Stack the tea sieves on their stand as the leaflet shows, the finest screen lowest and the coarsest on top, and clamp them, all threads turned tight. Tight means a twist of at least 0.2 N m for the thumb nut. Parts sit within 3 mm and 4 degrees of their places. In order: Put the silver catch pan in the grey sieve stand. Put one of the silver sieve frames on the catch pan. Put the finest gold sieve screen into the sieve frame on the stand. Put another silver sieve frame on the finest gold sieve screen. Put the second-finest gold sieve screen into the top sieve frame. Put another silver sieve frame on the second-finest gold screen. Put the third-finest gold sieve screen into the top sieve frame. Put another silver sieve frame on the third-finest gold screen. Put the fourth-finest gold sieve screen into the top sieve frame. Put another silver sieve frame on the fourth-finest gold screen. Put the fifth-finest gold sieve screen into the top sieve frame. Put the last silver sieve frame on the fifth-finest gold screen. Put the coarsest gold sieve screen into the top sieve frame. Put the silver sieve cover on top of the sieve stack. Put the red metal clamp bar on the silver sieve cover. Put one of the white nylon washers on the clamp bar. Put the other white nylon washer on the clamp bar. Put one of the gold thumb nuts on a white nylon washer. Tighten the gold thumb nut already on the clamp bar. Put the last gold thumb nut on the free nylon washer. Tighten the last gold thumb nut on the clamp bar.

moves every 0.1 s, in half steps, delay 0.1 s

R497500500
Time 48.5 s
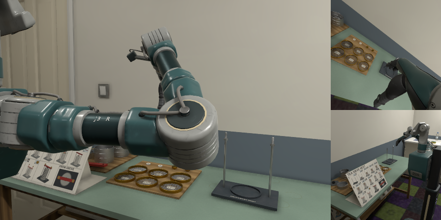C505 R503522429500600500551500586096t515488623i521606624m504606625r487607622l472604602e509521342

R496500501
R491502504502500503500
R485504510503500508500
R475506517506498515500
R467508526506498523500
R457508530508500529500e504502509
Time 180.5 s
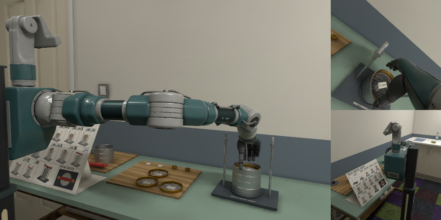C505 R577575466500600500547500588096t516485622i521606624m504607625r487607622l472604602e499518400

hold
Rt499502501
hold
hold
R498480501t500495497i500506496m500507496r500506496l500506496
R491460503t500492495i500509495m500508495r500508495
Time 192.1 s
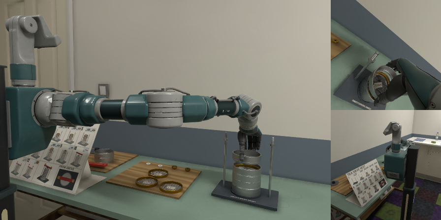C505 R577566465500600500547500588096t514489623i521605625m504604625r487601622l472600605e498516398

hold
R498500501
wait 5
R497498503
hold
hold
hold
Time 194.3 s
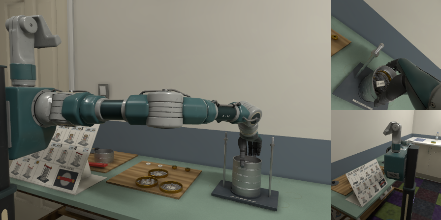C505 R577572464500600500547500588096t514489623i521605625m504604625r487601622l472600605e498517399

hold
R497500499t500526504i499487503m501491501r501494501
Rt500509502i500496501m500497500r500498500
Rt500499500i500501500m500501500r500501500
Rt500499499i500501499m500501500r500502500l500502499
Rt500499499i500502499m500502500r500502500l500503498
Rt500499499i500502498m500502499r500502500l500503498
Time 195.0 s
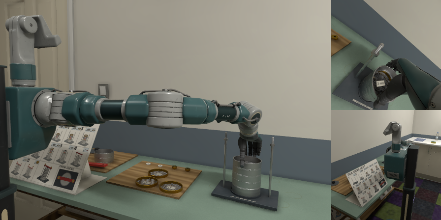C505 R577572464500600500547500588096t515485621i522606624m504606625r487603622l472601604e498517399

Rt500499499i500502499m500502499r500502500l500501499
Ri500501500l500499501
Rl500499501
Ri500499500
hold
hold
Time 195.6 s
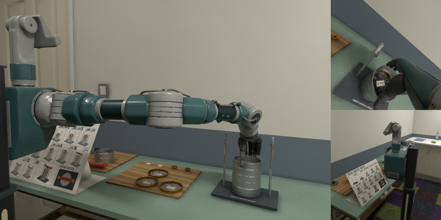C505 R577572464500600500547500588096t515483620i522607623m504608624r487605622l472602604e498517399

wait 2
R498498501t500502501i500499500m500499500r500499500l500499500
R497482499t500497499i500503499m500504498r500505498l500504498
R494464494t500496499r500508497l500507496
R478452472i500504499m500504498l500506496
R460452446t500502501i499500500m500499500r500501499l500502499
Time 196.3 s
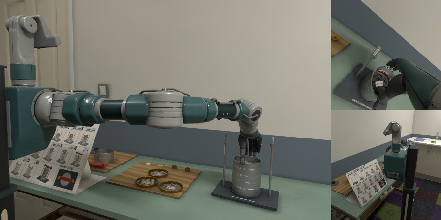C505 R577567463500600500547500588096t514481620i522610622m504612623r487611620l472607601e497516396

R439464432500496500500t500501500i499500500m500499500r500499500l500502498
R420482434500492500500t500501500
R405504452501488502500t501500500l500501499
R398522474501484502500
R399538501500480500500
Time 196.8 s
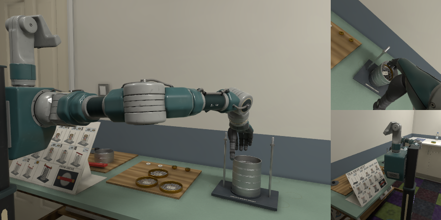C505 R560561449500600500542500591096t515483620i521611622m504611622r487611619l472609599e485511379

R401548519500478500500
R406554534499478503500
R412558541499478503500
R416560546501478502500
R417560548500480500500
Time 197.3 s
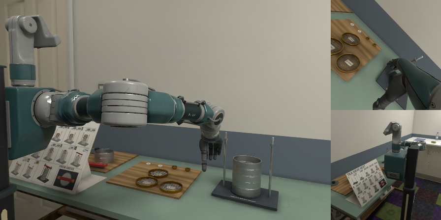C505 R535573454500600500524500597096t515483621i521611622m504611622r487611619l472608599e477512370

R418560549500480500500e508510506
R417560548500478500500
R421558546500478500500
R426554542500480500500
R441542533501486502500
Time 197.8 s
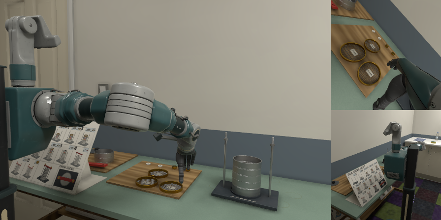C505 R512590467500600500503500600096t515483621i521611622m504611622r487611619l472608599e481514374

R459530523501490502500
R477516512
hold
hold
hold
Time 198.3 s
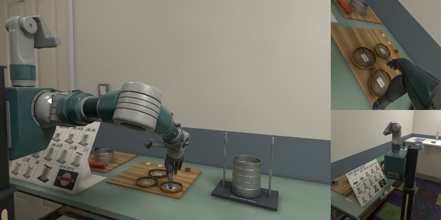C505 R505595471499600500497500600096t516483621i521611622m504611622r487611619l472608599e483514376

hold
hold
hold
R501502502
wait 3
R496516501504500499500
R495532504t500504502i500496502m500498501r500498501l500497502
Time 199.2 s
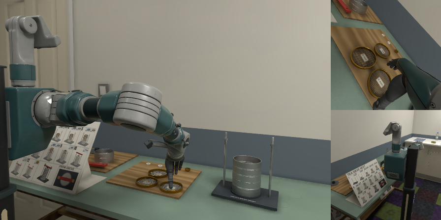C505 R505596471499600501497499600096t515483621i521611622m504611622r487611619l472608599e484514376

R496540506504500499500t500506503i500494503m500496503r500495502l500495503
R497536503t500507503i500494503l500496503
R498522501t500506502i500495502m500495502r500496501
Ri500496501m500494500r500495501l500499501
Rt500506502i500495501r500494501l500497502
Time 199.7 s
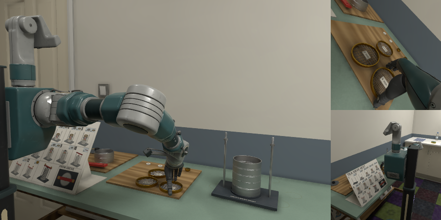C505 R505602472500600503497497600096t515487623i521603625m504605625r487605621l472604602e486515379

Ri500495500m500495500r500494500l500497502
Ri500495500m500494501r500495500l500497502
Rt500502501i500501500r500496500l500496502
Rm500494500r500495500l500496502
Rr500495500l500495502
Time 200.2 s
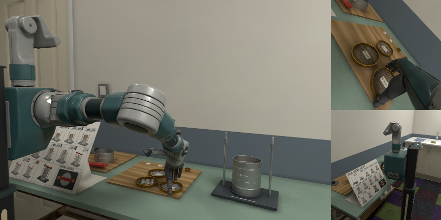C505 R505602472500600502497498600096t516487623i521599625m504601625r487597622l472599605e486515379

Rt499502501m500495500r500495500l500495502
Rt499501501m500494501r500495500l500495502
Rr501500500l500494501
Rr500501500
Rm500495500l500496500
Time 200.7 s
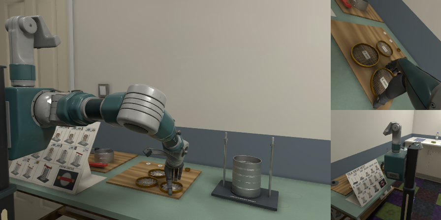C505 R505602472500600503497497600096t516486622i521600626m504597625r488593622l473587610e486515379

Rl500496500
Rt500502501m500499500l500496500
Rt500512503i500495501m500498500r500499500l500511498
Rt500523505i500489502m500494501r500498500
Rt500532504i500485502m500491500r500497500
Rt500531504m500490500
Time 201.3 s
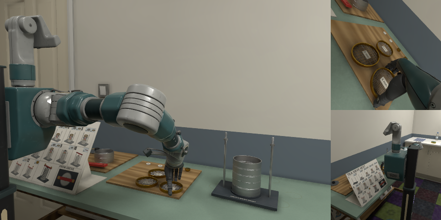C505 R505602472500600502497498600093t516488623i521596627m504597625r487593622l472594608e485515378

R496508501m501490500
R496496501t500532504i500486500m501487500r501495500l500498501
R500480500
R511456494503502501500m500486500r501494500
R526440485500508500500
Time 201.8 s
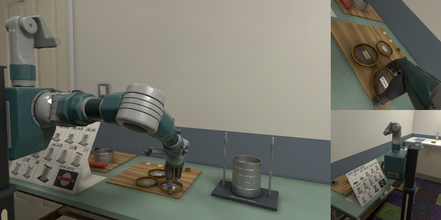C505 R505601471500600502497498600090t516490624i521595626m504596625r487592621l473592608e485515378

R550438468500514500500e470500468
R572442456500520500500e471504470
R582442451500522500500
R584444450498522501500
R584446450498522501500t498531504i499486501
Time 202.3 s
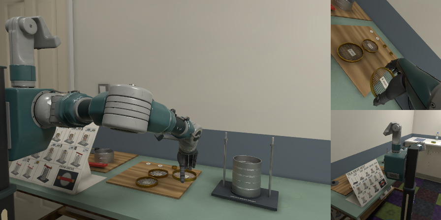C505 R522583462500600502513498599090t516490624i521595626m504596625r487592621l473592608e477514370

R585446452498522501500
R588444455499524498500
R590446461499524498500
R595450474498522501500
R599456491498520501500
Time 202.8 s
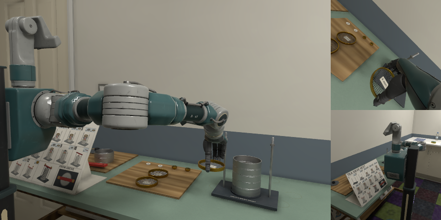C505 R546569449500600502533498594091t516490624i521595626m503596625r487592621l473592608e480513373

R601466516498518501500t497530504
R597476536497516499500
R585490557499512498500
R570500567
R547506558499502498500
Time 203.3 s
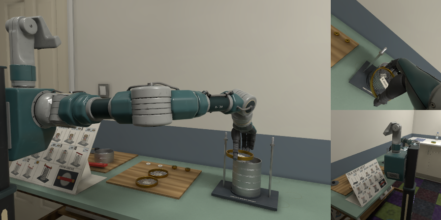C505 R569562455499600501546500589091t515490624i521595626m503596625r487592621l473592608e492514388

R526506538
R512504521499502498500
R505502513
R501502510
R500502506
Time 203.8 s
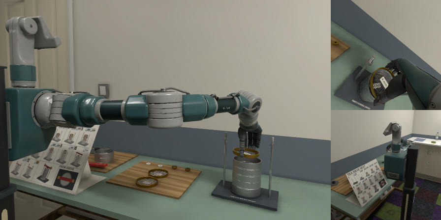C505 R577563465499600501547500588091t515490624i521595626m503596625r487592621l473592608e498517399

hold
R498500501
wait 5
Rt498529504i499485501m501487499
R496500499
hold
R497500499
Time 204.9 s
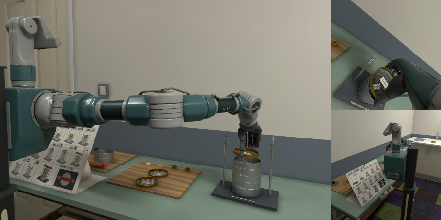C505 R577563466500600501547500588091t515489624i521595626m504596625r487592621l473592608e498517399

hold
R498502501
R499510498499500498500
R502518495497500497500
R502520495497500497500
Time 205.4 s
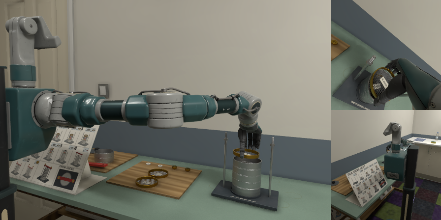C505 R577564465500600500547500588091t515489624i521595626m504596625r487592621l473592608e498517399

R501518497
R499516498
R497512499t499528504m501487500
hold
hold
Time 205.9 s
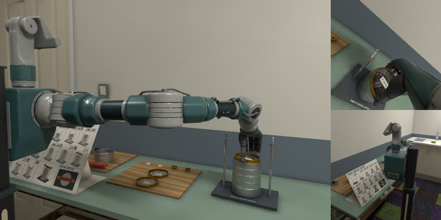C505 R578568464502600499547500588091t515489624i521595626m504596625r487592621l473592608e498517399

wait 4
R497504499t499521504i499489501m501490500r500496501
Rt500507502i500496501m500497501r500499500
Rt500499500i500501500m500501500r500501500
Rt500499499i500501500m500501500l500501499
Rt499499499i500502500m500502500r500502500l500502499
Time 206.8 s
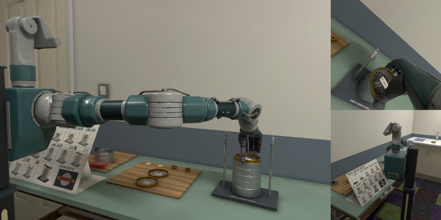C505 R578568464502600499547500588094t516487623i521596626m504597625r487593622l473592608e498517399

Rt499498499i500502500m500502500r500503500l500504499
Rt500497498i500503500m500504500r500504500l499506498
Rt500499499i500503500
Rt500501500
Rt500503502
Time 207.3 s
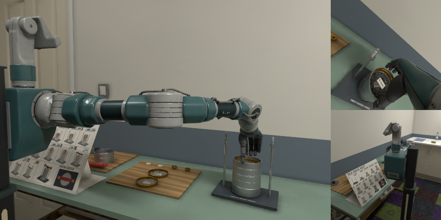C505 R578568464502600499547500588096t516485621i521601626m504601625r487597622l472596607e498517399

Rt500503502i500503499m500503500r500504500l500503498
Ri500504499m500504500r500505500l500504498
Rt500501501i500504499m500504500r500509500l500507496
Rl499508496
Rt500499500
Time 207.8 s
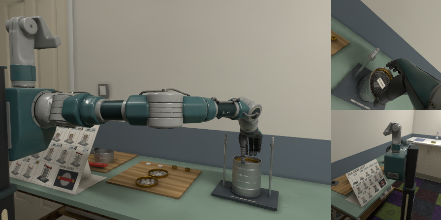C505 R578568464501600499547500588096t515488623i521605624m504606625r487606622l473600605e498517399

R496498499t500498499i500502499m500502499r501502499
R496482499t500491496i500510495m500508496r501507496l501505497
R492464503t500492495i500512493m500508495r500508495l500508494
R469454515499496498500
R443456530500490500500i500507496l500504497
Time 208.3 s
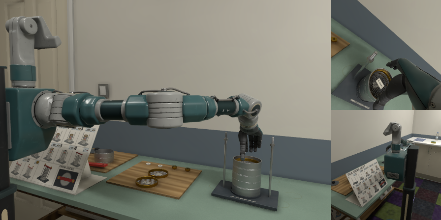C505 R577565464502600499547500588096t515481620i521610622m504613622r488613618l472608600e498517399

R421476542500486500500i500505497l499504497
R409502550500486500500
R402516553500484500500i500504497
R402518553501484502500i500504497l500501499
R402518553501484502500
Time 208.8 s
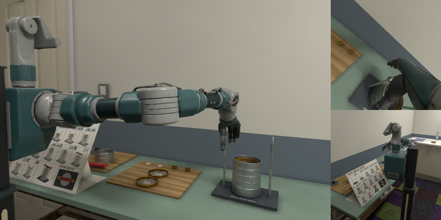C505 R555561477502600499535500594096t515479618i521613621m504615620r487616616l472612597e494513391

R402518553501484502500
R402516553501484502500e499502498
R402516553501484502500e503504503
R402516553501484502500e508508512
R402518553500484500500
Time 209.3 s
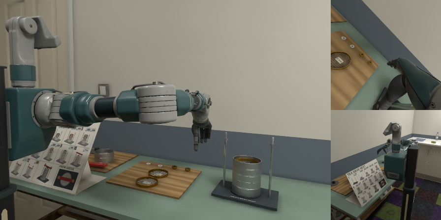C505 R532565489502600500523500597096t515479618i521613621m504615620r487616616l472610598e494513391

R402518553500486500500
R402518553501484502500
R402516555501484502500
R402518553501484502500
R401518551500484500500
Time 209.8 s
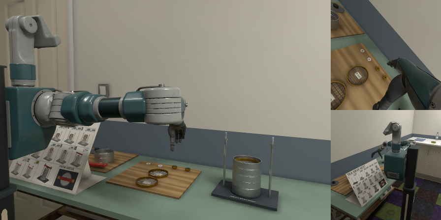C505 R504569505501600500508500600096t515479618i521613621m504615620r487616616l472611598e498515400

R402516553500484500500
R402518553501484502500
R402518553501486502500
R401518551500486500500
R401516551500484500500
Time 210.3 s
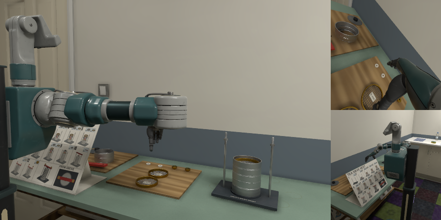C505 R479574519501600500494500600096t515479618i521613621m504615620r487616616l472611598e504522417

R402518553500484500500
R402518553501484502500
R401516551501484502500e498530594
R403516550500484500500
R404516552500484500500
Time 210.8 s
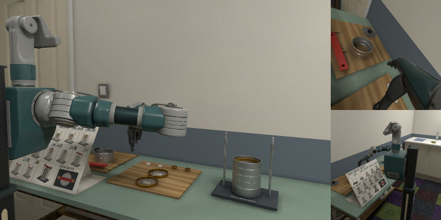C505 R453578533500600500479500598096t515479618i521613621m504615620r487616616l472611597e504531442

R402518553501484502500
R403516550500486500500
R403516550502486499500
R409516548503486501500
R418514543501486502500e457516578
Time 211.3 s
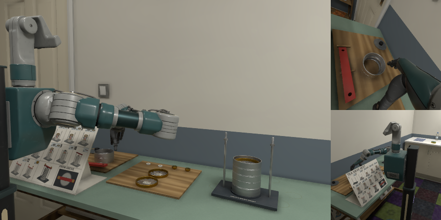C505 R428582547500600500466500594096t515479618i521614621m504615620r487616616l472611597e495540468

R433512534500490500500e466508560
R449508524502492499500
R472506512
hold
hold
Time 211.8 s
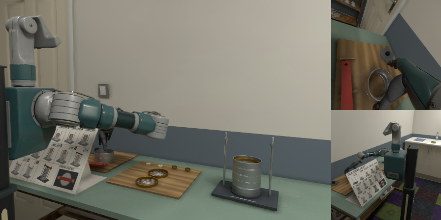C505 R415584554500600500459500591096t515479618i521614621m504615620r487616616l472611597e489542478

hold
hold
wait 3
R499502496
hold
hold
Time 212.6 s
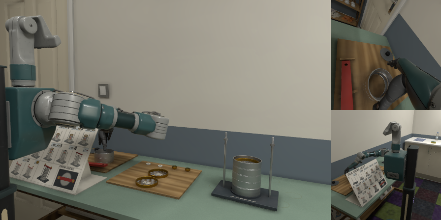C505 R416584553500600500459499591096t515479618i521614621m504615620r487616616l472611597e490542478

hold
R496518499
R495534498t500502502i500493503m500498502r500497502l500492506
R495542498497500499500t500504503i500487505m500496503r500495503l500490507
R497536499m500496503r500495503
R497524499500500500500t500506503m500495503r500495503l500496502
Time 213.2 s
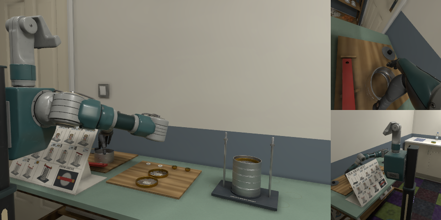C505 R415591553500600500459500591096t515481620i521603625m504612622r487612619l472603603e489545478

Rt500505502i500503499m500495502r500495502l500497502
R499504498t500501500m500494502r500495502l500501500
Rm500495501r500495501
Rm500496501r500494500l500499501
Rm500495500l500496502
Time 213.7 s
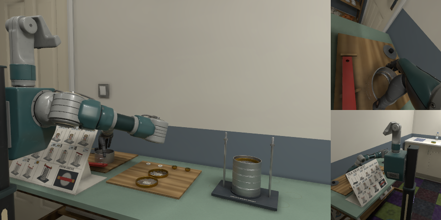C505 R415593553500600500459500591096t516482620i521603625m504604625r487603622l472600605e489546477

Rm500495500r500495500
Rm500496500r500495500l500497501
Rm501500500r500495500l500497501
Rt500514504i500494502m500497500r500499500l500501499
Rt500528505i500487503m500493500r500498500
Rt500538504i500481503m500489500r500497501
R497502499m500488500r500493501l500501500
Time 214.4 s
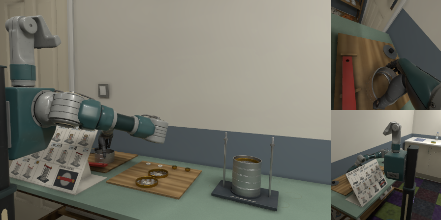C505 R415592553500600500459500591096t516487622i521602625m504600625r487598621l472597606e489546477

R497492499t499533503i499480504m500487500r501492501
R501476497r501493501
R513458487502502499500
R527450474502506499500
R552460455500510500500
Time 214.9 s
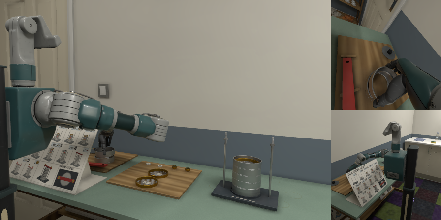C505 R417586552500600500460500592096t517487623i522601626m503601625r487598622l472597606e492542474

R573474441499514498500
R585482433499516498500t497532502m502486500e550468400
R584484431498514501500e544462394
R584484431498514501500
R582484432500516500500
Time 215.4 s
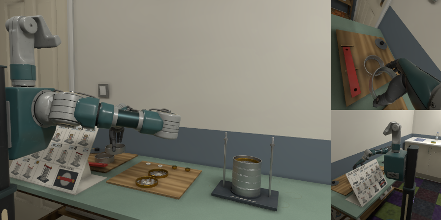C505 R438580536499600500472500596096t517488623i522602626m503601625r487598622l472597606e503534449

R582482432499516498500t496531502i498481503r502493501
R584482431499516498500
R584484431500514500500
R584484431500514500500
R584484431499516498500
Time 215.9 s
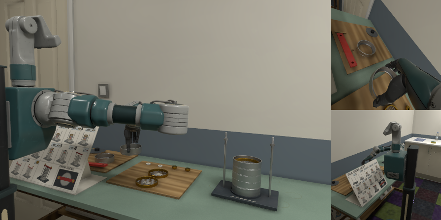C505 R460575518499600500486500599096t516488623i522602625m504601625r487599622l472597606e504523418

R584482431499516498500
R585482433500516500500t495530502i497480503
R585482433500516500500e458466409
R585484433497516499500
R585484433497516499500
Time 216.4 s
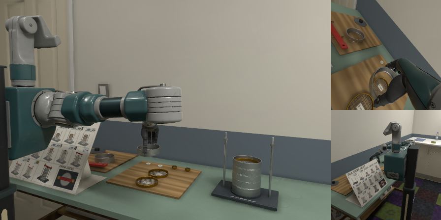C505 R481571501500600500499500600096t515488623i521602625m504601625r487599622l472597606e497513396

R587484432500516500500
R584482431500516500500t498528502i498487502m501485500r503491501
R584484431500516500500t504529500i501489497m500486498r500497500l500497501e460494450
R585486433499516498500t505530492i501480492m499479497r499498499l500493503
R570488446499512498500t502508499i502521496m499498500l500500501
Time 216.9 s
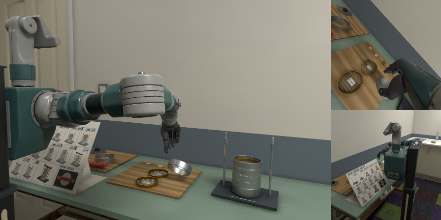C505 R504566483499600500513500599046t513520625i519578629m505584625r489592623l472596606e485508379

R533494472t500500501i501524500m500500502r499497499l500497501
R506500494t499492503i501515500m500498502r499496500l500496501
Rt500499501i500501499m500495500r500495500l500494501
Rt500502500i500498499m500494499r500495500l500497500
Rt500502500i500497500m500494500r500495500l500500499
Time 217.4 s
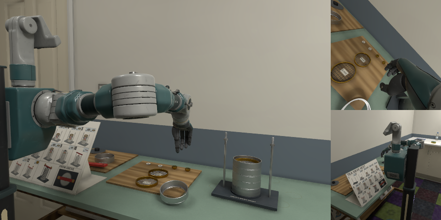C505 R513565476500600500519500598036t515531624i521590626m504573625r487586622l473585610e481508375

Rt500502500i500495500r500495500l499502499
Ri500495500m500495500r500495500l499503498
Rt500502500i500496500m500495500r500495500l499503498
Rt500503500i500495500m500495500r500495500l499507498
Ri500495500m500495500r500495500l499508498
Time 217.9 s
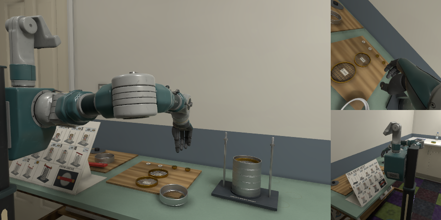C505 R513565476500600500519500598025t515534624i521583625m504565625r487578622l474582611e481508375

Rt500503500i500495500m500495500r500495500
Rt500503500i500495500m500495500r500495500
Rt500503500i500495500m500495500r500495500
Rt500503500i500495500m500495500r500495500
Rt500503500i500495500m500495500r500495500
